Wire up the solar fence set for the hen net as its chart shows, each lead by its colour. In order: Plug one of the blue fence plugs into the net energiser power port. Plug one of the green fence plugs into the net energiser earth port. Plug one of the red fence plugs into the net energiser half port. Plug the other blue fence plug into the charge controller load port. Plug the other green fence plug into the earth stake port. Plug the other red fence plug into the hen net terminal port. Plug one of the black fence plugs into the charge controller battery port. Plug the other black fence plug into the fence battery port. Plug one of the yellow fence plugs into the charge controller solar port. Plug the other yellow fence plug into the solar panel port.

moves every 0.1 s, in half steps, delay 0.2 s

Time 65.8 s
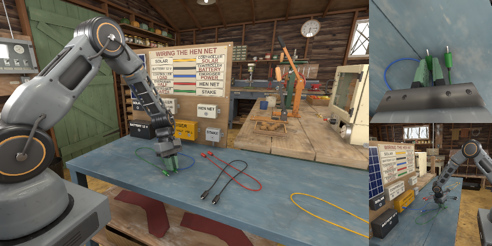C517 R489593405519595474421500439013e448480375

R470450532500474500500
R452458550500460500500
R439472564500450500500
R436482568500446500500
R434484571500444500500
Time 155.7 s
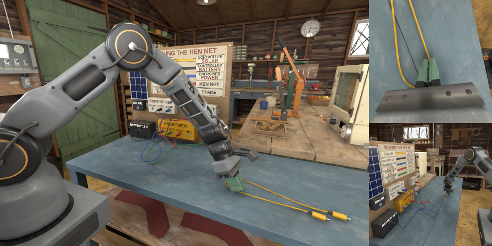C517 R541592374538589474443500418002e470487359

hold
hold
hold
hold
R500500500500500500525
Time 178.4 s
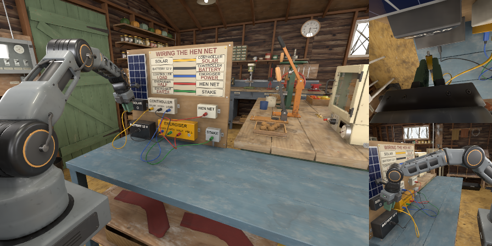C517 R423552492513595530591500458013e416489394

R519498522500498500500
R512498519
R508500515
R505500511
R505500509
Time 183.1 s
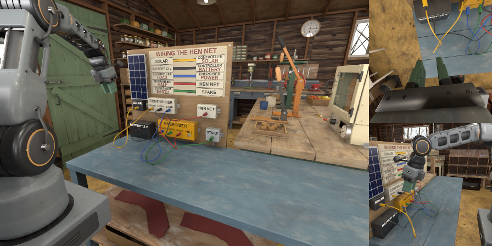C517 R411523462513595530592500460028e413465364

hold
hold
hold
hold
hold
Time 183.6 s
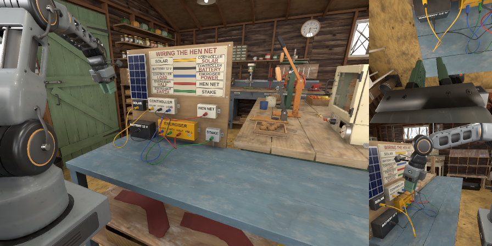C517 R411523462512595530592500460028e413465363

hold
hold
hold
hold
hold
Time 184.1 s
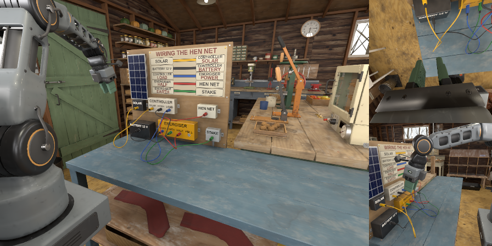C517 R411523462512595530592500460028e413465363

done
